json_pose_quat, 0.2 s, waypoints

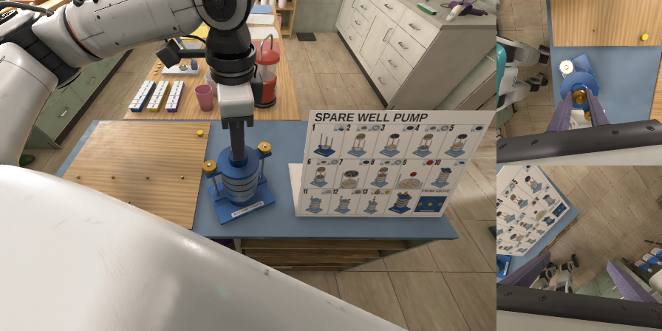R 361 -399 1201, 0 0 -100, -48 -88 0, 128. L 379 156 1048, 0 0 -100, 86 51 0, 31. Base. Head 23 54. Camera 136 28 1365, 54 23 -81, 39 -92 0
{"right": {"position": [0.361, -0.399, 1.201], "rotation": [0.000, -0.969, 0.247, 0.001], "gripper": 0.128}, "left": {"position": [0.379, 0.156, 1.048], "rotation": [0.002, -0.496, -0.868, 0.002], "gripper": 0.031}, "base": [0.000, 0.000, 0.000], "head": [0.398, 0.950]}

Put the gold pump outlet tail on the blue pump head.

{"left": {"position": [0.380, 0.155, 1.046], "gripper": 0.046}, "head": [0.397, 0.948]}
